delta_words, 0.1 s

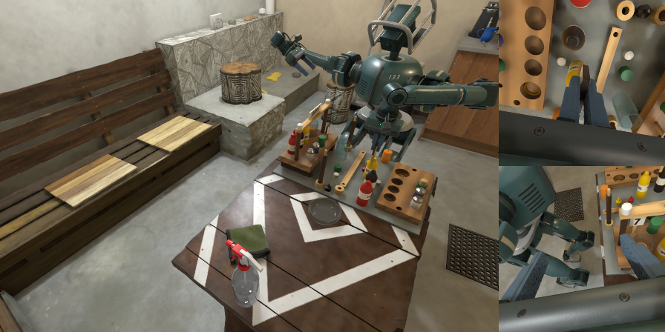R 278 444 1281, 72 56 -40, -49 0 -87, 92. L 459 577 816, 0 100 -1, -80 0 60, 7. Base. Camera 784, -2 63 78, 100 3 0

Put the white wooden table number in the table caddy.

R right 0 tipaway 0 L right 53 down 10 near 5 tipaway 0 close 3 B500500500
